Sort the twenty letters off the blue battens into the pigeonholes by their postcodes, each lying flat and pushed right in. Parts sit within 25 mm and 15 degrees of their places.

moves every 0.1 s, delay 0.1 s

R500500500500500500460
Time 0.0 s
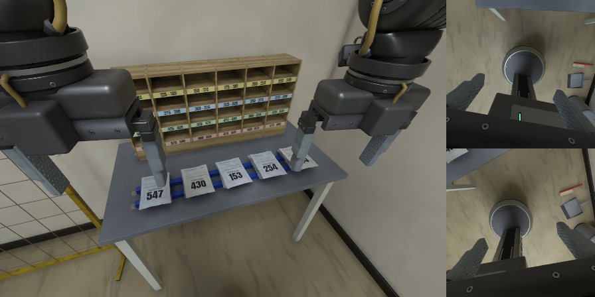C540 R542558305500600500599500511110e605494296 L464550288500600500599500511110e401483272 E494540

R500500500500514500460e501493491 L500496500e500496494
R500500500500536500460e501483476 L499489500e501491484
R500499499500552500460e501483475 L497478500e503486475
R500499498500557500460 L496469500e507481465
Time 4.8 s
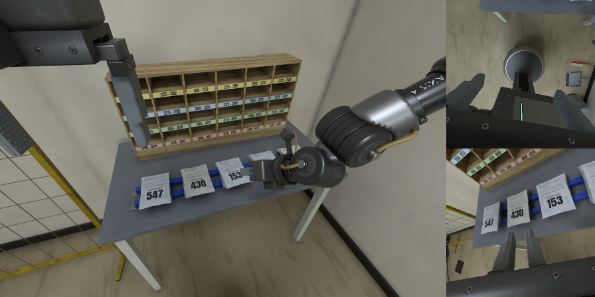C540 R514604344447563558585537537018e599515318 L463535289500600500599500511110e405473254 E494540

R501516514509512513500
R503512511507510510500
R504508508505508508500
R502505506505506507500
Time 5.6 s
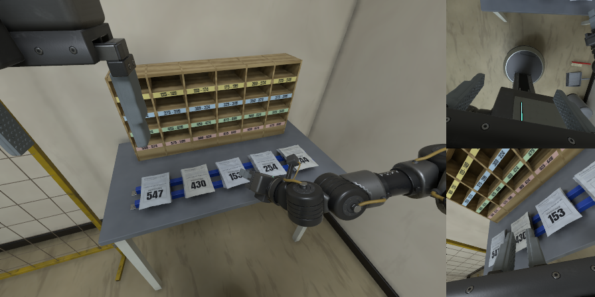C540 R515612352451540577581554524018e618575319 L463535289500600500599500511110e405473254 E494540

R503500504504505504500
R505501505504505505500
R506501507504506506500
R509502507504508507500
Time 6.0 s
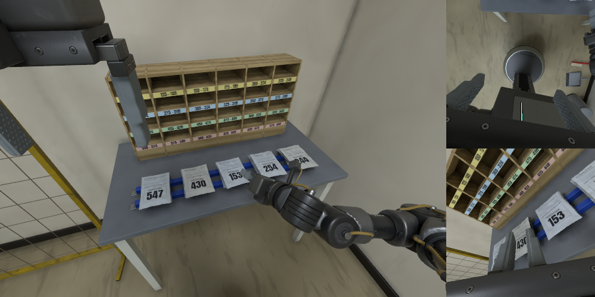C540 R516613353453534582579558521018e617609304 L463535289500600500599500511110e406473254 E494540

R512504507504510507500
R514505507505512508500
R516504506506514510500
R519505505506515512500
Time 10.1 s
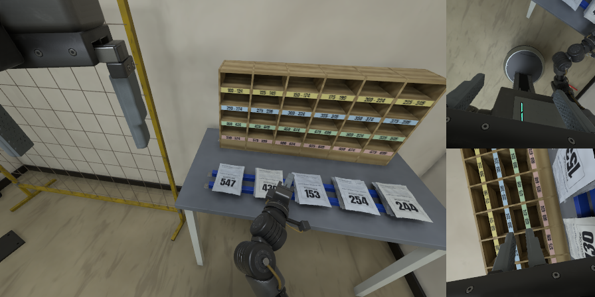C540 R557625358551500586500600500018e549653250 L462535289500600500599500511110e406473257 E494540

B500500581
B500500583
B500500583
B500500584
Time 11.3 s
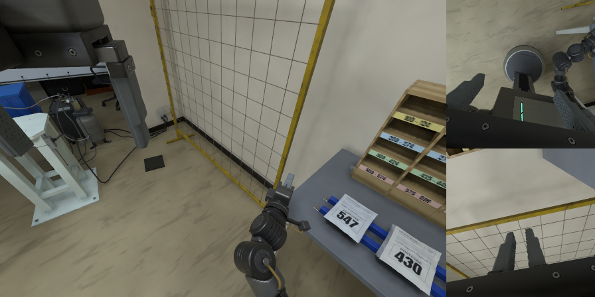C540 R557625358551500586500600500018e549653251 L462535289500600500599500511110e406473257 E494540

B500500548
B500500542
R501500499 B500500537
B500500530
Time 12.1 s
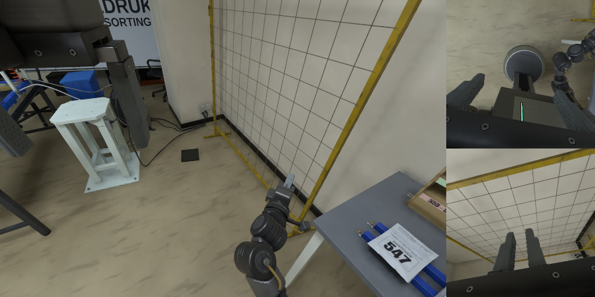C540 R557625358551500586500600500018e549653252 L463535289500600500599500511110e406473255 E494540

L501500501 B482500500
B467500499
B457500499
B456500499
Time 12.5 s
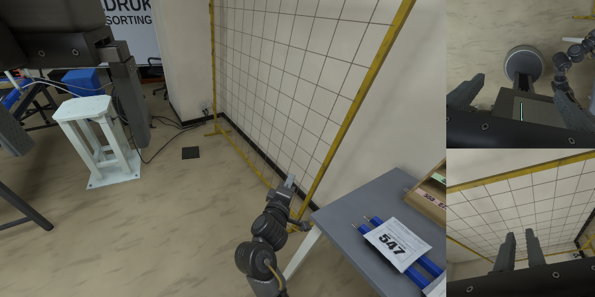C540 R557626357551500586501600499018e549653253 L463536289500600499599500511110e405473256 E494540

B464500500
B480500500
L499502508 B495500495
B501500484
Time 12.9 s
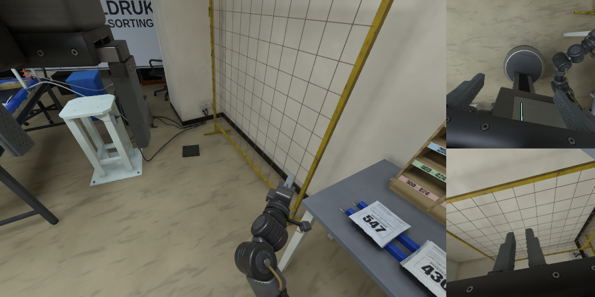C539 R557625358551500586500600500018e549653254 L463535289500600501599500511110e405474256 E494540

B501500468
R502499498 L502499498 B500500454
B500500442
R502500499 B500500435
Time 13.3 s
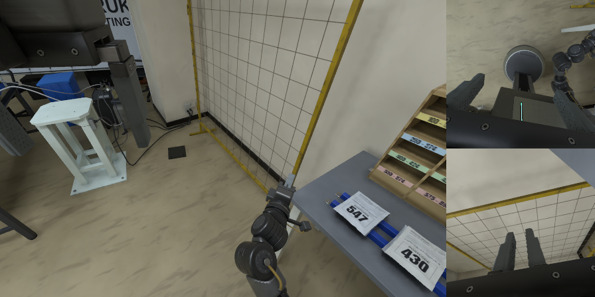C540 R557625358551500586500600500018e548653253 L463535289500600500599500511110e405474253 E494540

R501501501 B500500431
L500501502 B500500432
B500500435
B500500442
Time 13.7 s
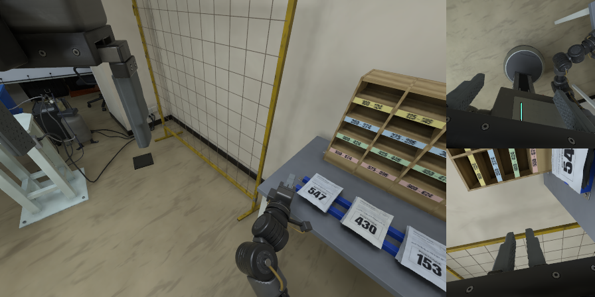C540 R558625357551500586500600500018e549653252 L463536289500600500599500511110e405473252 E494540

B500500454
B500500468
R498500501 L498500500 B500500483
R497499501 L498500499
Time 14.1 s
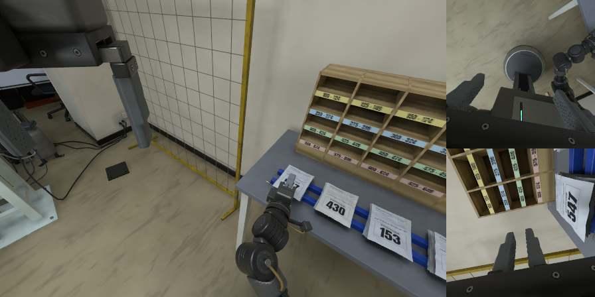C540 R557625357551500586500600500018e549653252 L463535289500600500599500511110e405473254 E494540

R498499500
hold
hold
hold
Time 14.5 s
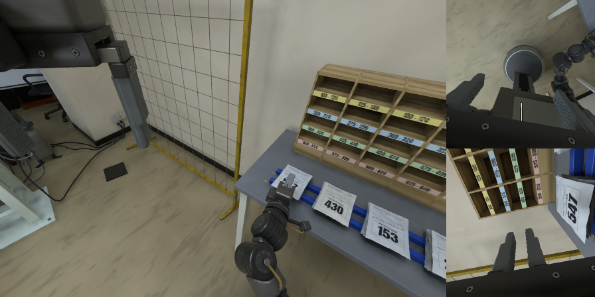C540 R557625358551500586500600500018e549653252 L463535289500600500599500511110e406473255 E494540

R500501500 L500501500
R500504500e500505500 L500504500e500505500
R500509500e500510500 L500509500e500510500
R500511500e500512500 L500511500e501512499
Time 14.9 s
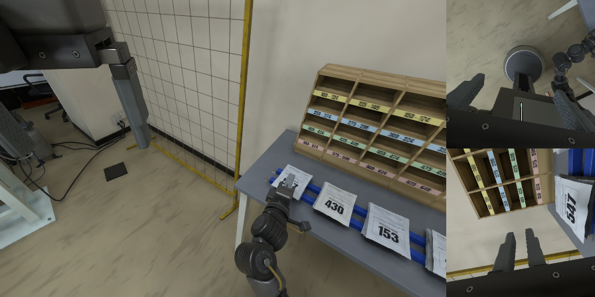C540 R557625358551500586500600500018e549653252 L463536289500600500599500511110e405473255 E494540

R500507500e500507500 L500507500e500507499
hold
hold
hold
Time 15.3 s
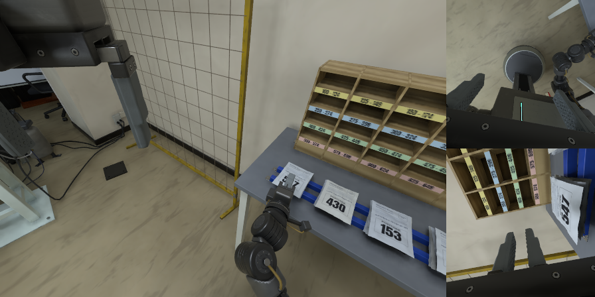C540 R557625358551500586500600500018e549653252 L463535289500600500599500511110e406473255 E494540

hold
hold
E487500
E461499
E427499
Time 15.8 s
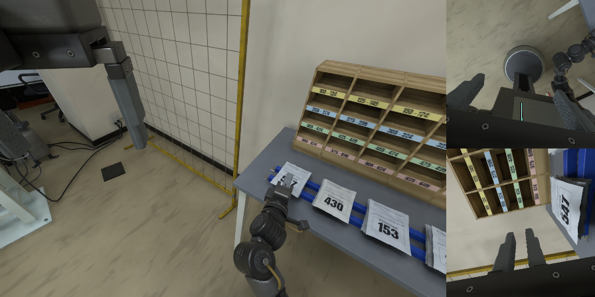C540 R554625359548500588500600500018e548653253 L461536288500600500599500514110e405474252 E492540

E396499
E375498
E370498
E381498
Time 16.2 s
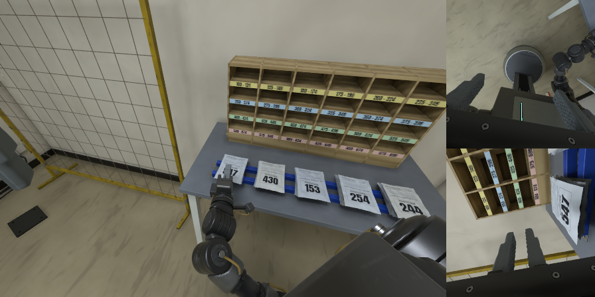C539 R493625370506500600501600500018e534653272 L440536266500600500583500555110e405474209 E467539

E406499
E441499
hold
hold
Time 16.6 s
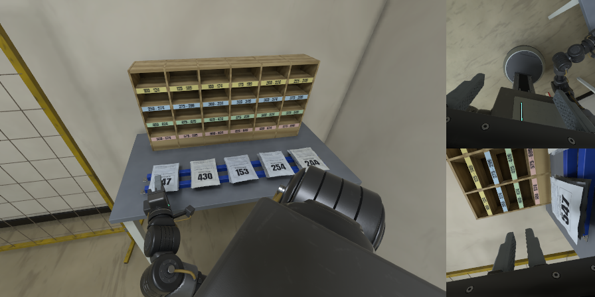C539 R441625357468500595501600500018e515654282 L431536241500600500556500583110e420474175 E445539

hold
hold
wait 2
R499507500500501500500
R498516501500503500500
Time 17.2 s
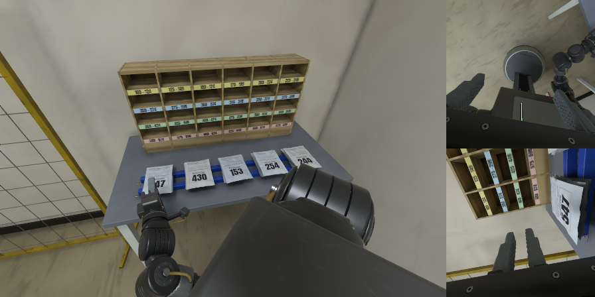C539 R438625356466500594501600500018e514654282 L431536239500600500554500584110e421474173 E443539

R496529502500505500500
R495539502500507500500
R495545502500508500500e489498498
R494545503499508500500e485498505
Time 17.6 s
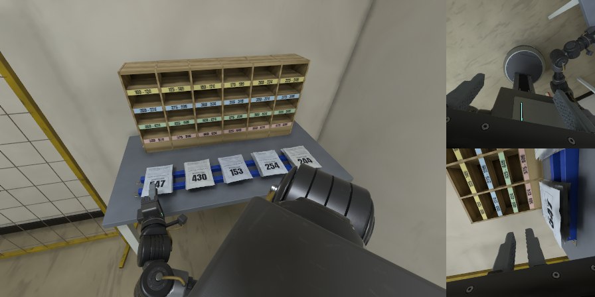C539 R436636356472500596500600500018e513653280 L431536239500600500554500584110e421474173 E443539

R495533508499506500500e485498510
R495520513e488497509
R497509514500501500500
R498503510
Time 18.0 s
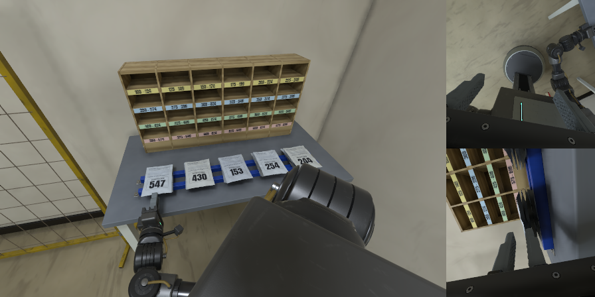C539 R434650359480500598500600500018e508652283 L431536239500600500554500584110e421474173 E443539

R499500506
hold
hold
R500500499500500500483
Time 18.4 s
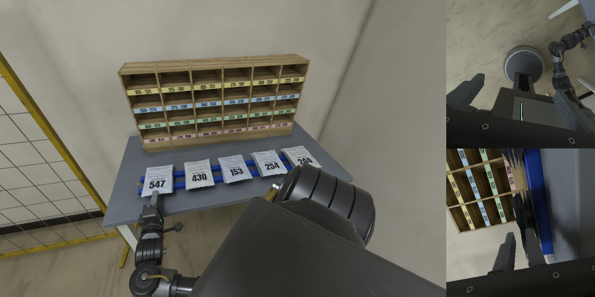C539 R434651362480500598500600500018e506652285 L431536239500600500554500584110e421474173 E443539

hold
hold
hold
hold
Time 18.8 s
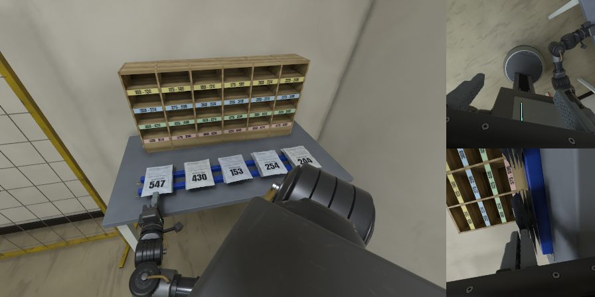C539 R434651362480500598500600500003e506652284 L431536239500600500554500584110e421474173 E443539

hold
R501490500
R501479499
R506464500
R513456503e503501497
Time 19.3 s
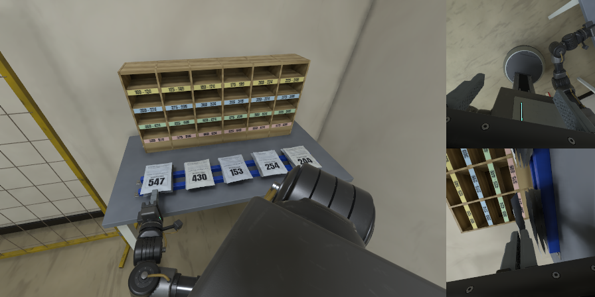C539 R434645362480500598500600500003e507652284 L431536239500600500554500584110e421474173 E443539

R528463511e514504491
R543477519e528506493
R552487523
R554491524
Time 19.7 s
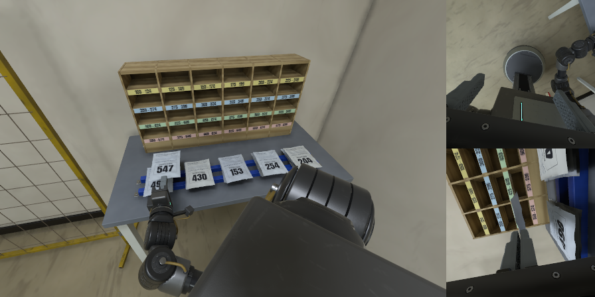C539 R447632367480500598500600500003e512653283 L431536239500600500554500584110e421474173 E443539

R554493524
R553493524
R554493524
R554492524500500500500e554495525
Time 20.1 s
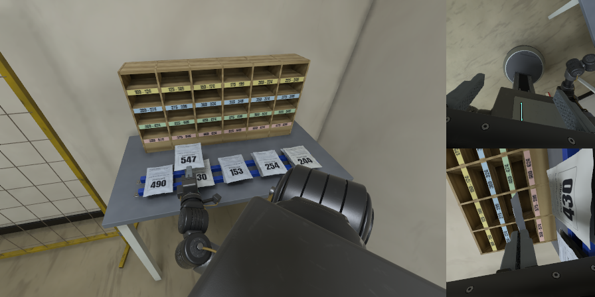C539 R469629377480500598500600500003e531655289 L431536239500600500554500584110e421474173 E443539

R554492524
R554493525
R553493525
R552493524
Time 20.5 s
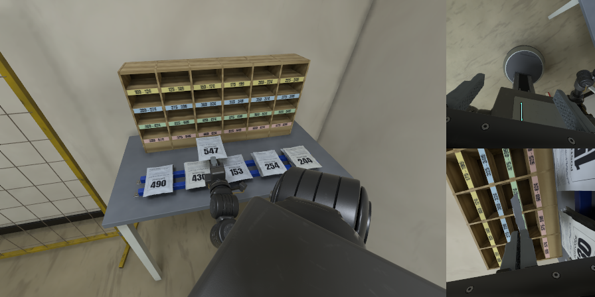C539 R491626388480500598500600500003e554651299 L431536239500600500554500584110e421474173 E443539

R553493523500500500500
R553493523e567456527
R553492523
R553493524500500500500
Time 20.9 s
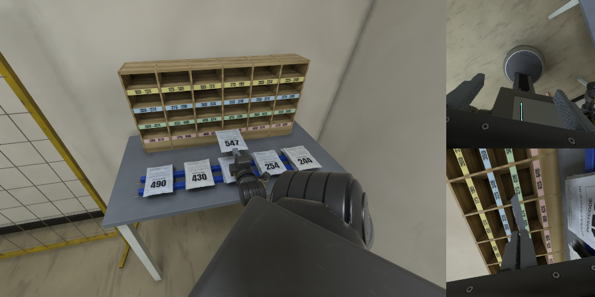C539 R513623398479500598500600500003e581637310 L431536239500600500554500584110e421474173 E443539

R553493524
R552492524
R553492524
R552492524500500500500e531449497
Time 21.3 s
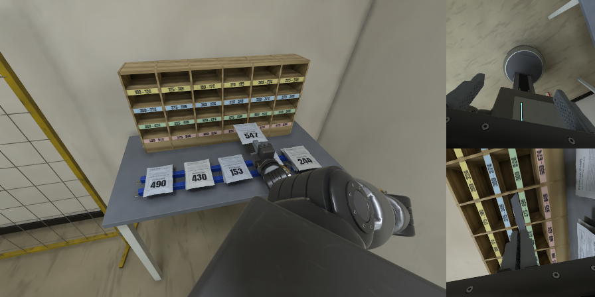C539 R534620408479500598500600500003e604612318 L431536239500600500554500584110e421474173 E443539

R552493523e524467481
R553493523e518481472
R554493523e513490471
R555492523500500500500e508498473
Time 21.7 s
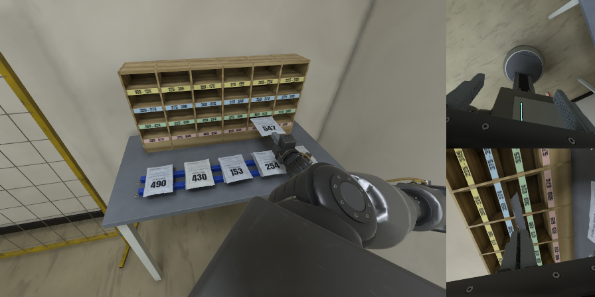C539 R556617418479500598500600500003e615596314 L431536239500600500554500584110e421474173 E443539

R554493523e503505478
R554493523e499510483
R553493523e496513490
R550494521e494514497
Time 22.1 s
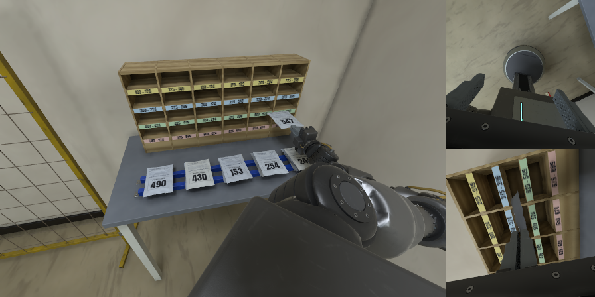C539 R578614428478500598500600500003e616597304 L431536239500600500554500584110e421474173 E443539

R540495517500500500500e494513501
R526496512e495510503
R512497506e497506503
R504498502
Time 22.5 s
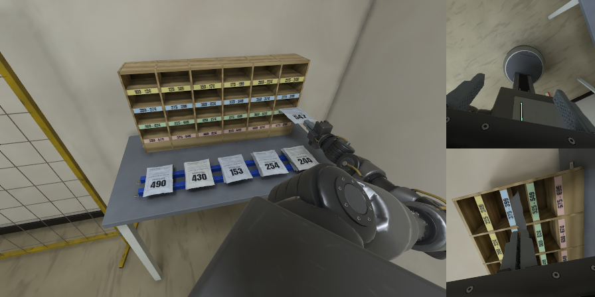C539 R593612434478500598500600500003e614602304 L431536239500600500554500584110e421474173 E443539

R500499500
hold
hold
R498501507e495507506
R496501516e489514514
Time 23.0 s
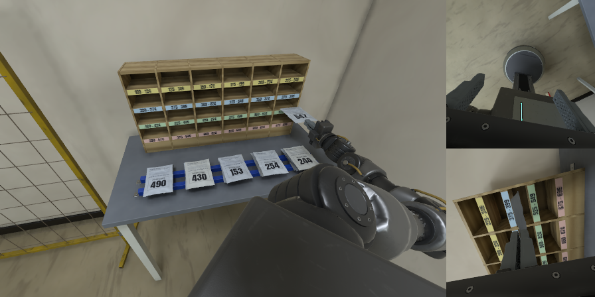C539 R593612435478500598500600500003e614602304 L431536239500600500554500584110e421474173 E443539

R493501529e481521526
R491502539e476522537
R490504546e475514545
R489506548e478502548
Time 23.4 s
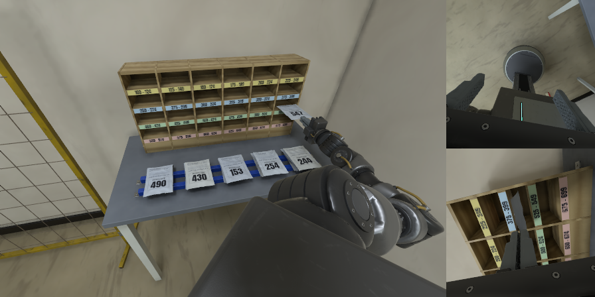C539 R590613446478500597500600500003e607610314 L431536239500600500554500584110e421474173 E443539

R490508547
R490509544
R491511539
R492511534
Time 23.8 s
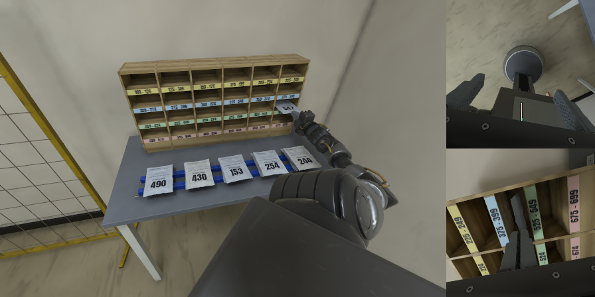C539 R586616465478500597500600500003e597610334 L431536239500600500554500584110e421474173 E443539

R495508525
R497503516500500500514
R499501507
hold
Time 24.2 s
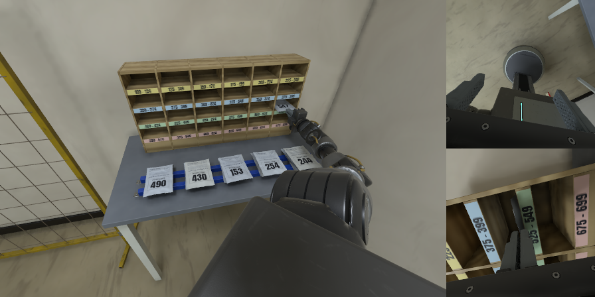C539 R583620476478500597500600500003e589608345 L431536239500600500554500584110e421474173 E443539

hold
hold
hold
R501500492
R503500482
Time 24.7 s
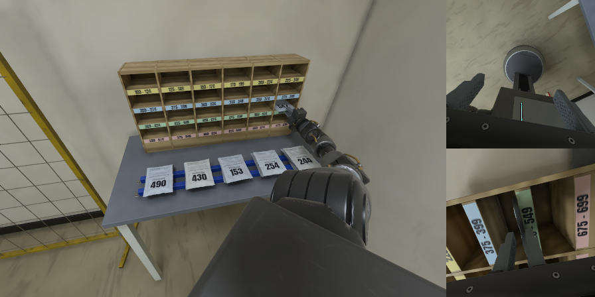C539 R583620476478500597500600500017e588607346 L431536239500600500554500584110e421474173 E443539

R507501468
R509502456
R511504449500500500500e526512448
R510506448e522510448
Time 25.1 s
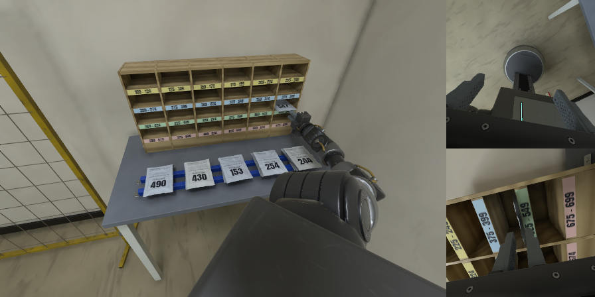C539 R586620464478500598500600500017e596612334 L431536239500600500554500584110e421474173 E443539

R509507447e518509447
R509508447e514509447
R509508447e511507448
R510508448e508505448
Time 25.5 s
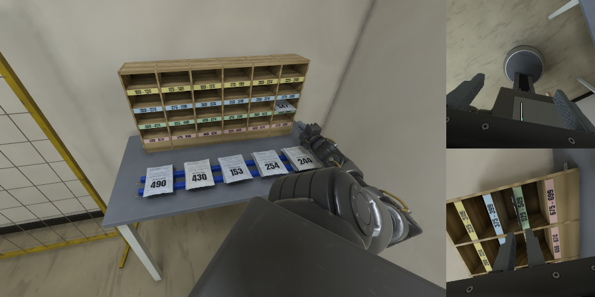C539 R590623443478501598500600499017e604615312 L431536239500600500554500584110e421474173 E443539

R509508448e506503449
R509509447e504501448
R509508447e497505448
R509509448e491508449
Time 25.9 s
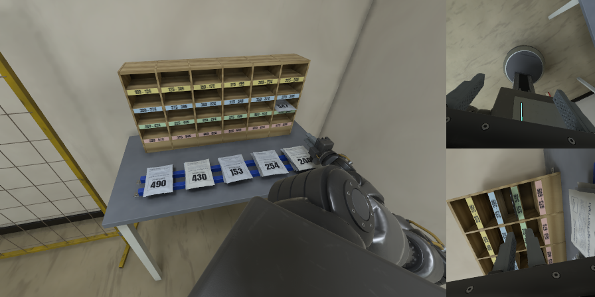C539 R594626421478500598500600500017e607617290 L431536239500600500554500584110e421474173 E443539

R508509449
R508509452
R507506463
R505504475
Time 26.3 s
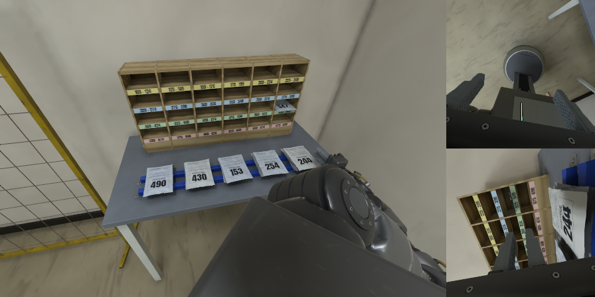C539 R598630400478500598500600500017e604618270 L431536239500600500554500584110e421474173 E443539

R502502488
hold
hold
hold
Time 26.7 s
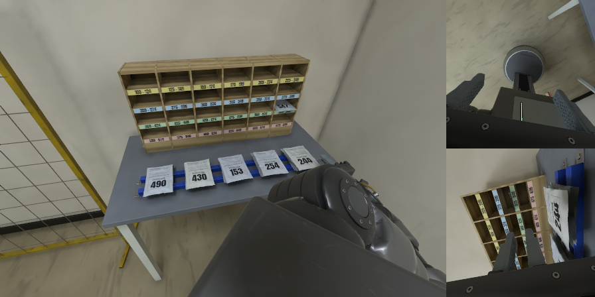C539 R599631394478500598500600500017e603617264 L431536239500600500554500584110e421474173 E443539

hold
R499509500
R498520500
R496535499
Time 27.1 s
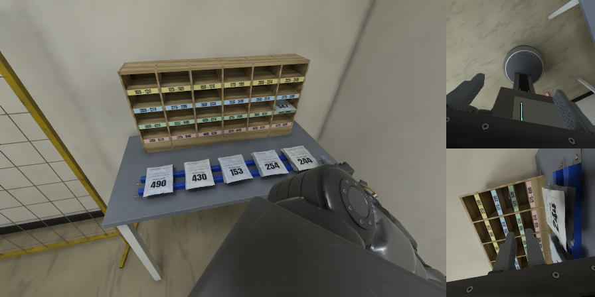C539 R599633394478500597500600500017e603618264 L431536239500600500554500584110e421474173 E443539

R495545500500501500500
R494539505
R494526511
R495513513
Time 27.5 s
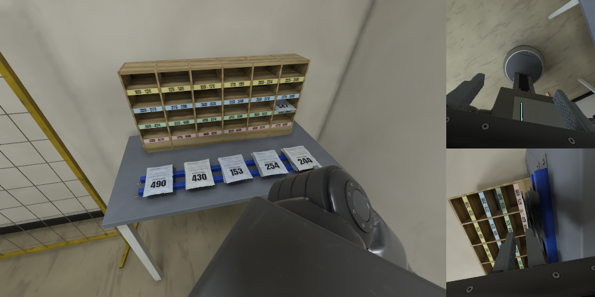C539 R597648395479500598500600500017e597625267 L431536239500600500554500584110e421474173 E443539

R497505510
R499500505
hold
hold
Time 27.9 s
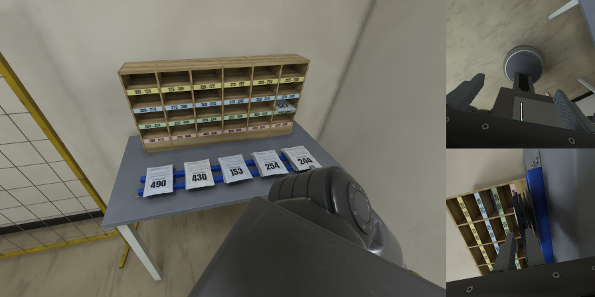C539 R596651398479500598500600500017e596627271 L431536239500600500554500584110e421474173 E443539

R500500500500500500483
hold
hold
R500499500
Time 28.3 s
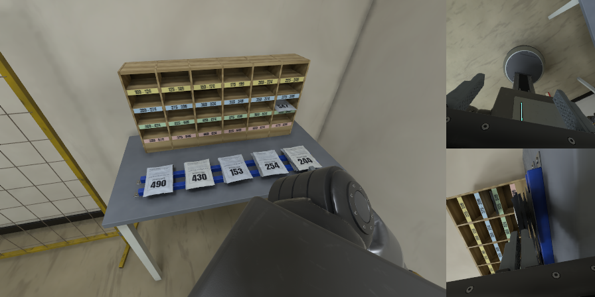C539 R596651398479500598500600500003e596627272 L431536239500600500554500584110e421474173 E443539

hold
hold
hold
R500491500
R500479499
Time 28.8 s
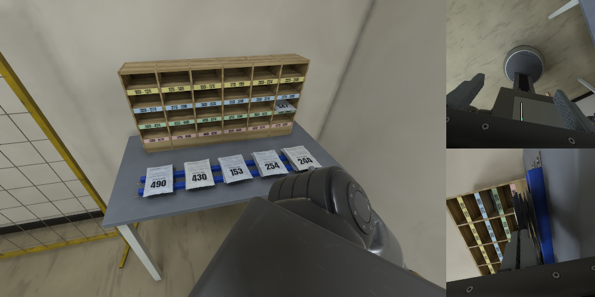C539 R596651398479500598500600500003e596627272 L431536239500600500554500584110e421474173 E443539

R500463500
R500451503501500500500
R499445513503500501500e516483506
R498446523505500501500
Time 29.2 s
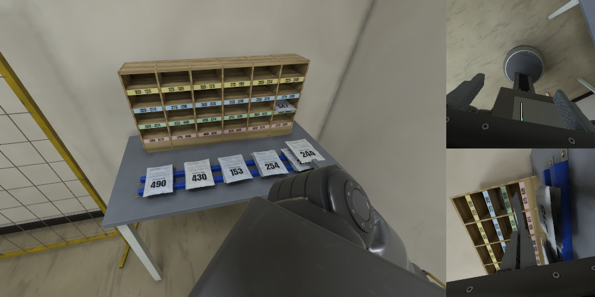C539 R596637399479500598500600500003e600623269 L431536239500600500554500584110e421474173 E443539

R498449531506499501500
R497450534506500501500
R497450534506500501500
R497450533506500502500e502501536
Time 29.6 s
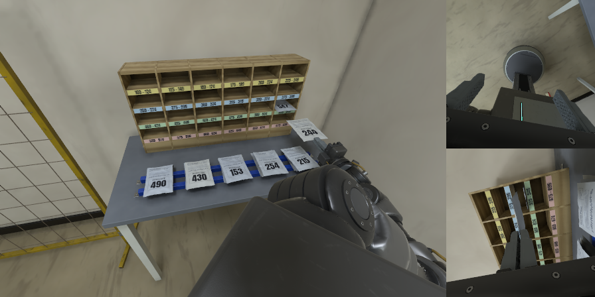C539 R595616410478492597498600507003e605618279 L431536239500600500554500584110e421474173 E443539

R497449533507500502500e500501539
R497451533506500501500e502495539
R497451533506500501500e505488539
R498454531506500501500
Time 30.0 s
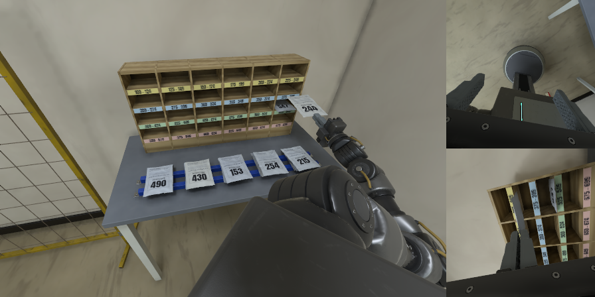C539 R594595424478483596496599516003e607617295 L431536239500600500554500584110e421474173 E443539

R498463524505500501500
R499474517503500501500
R499486508
hold
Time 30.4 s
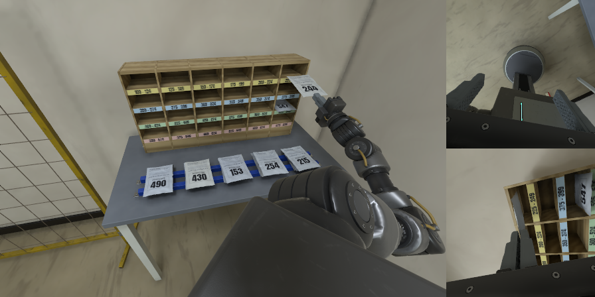C539 R593580435478477595495597522003e608612307 L431536239500600500554500584110e421474173 E443539

hold
hold
R500500500
R499499504
R498497510498500499500e496500512
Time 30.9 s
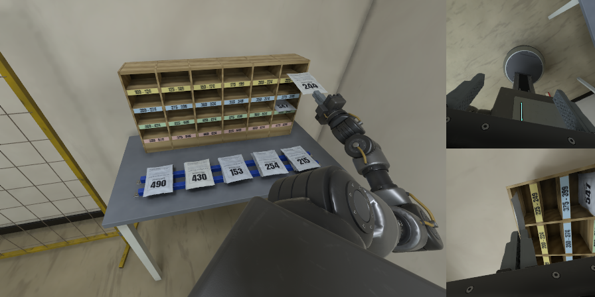C539 R593579435478477595495597523003e608612308 L431536239500600500554500584110e421474173 E443539

R496493520494500499500e496495523
R493488532490500498500e496487536
R491487541488501497500e497477544
R490488546488501497500e493473550
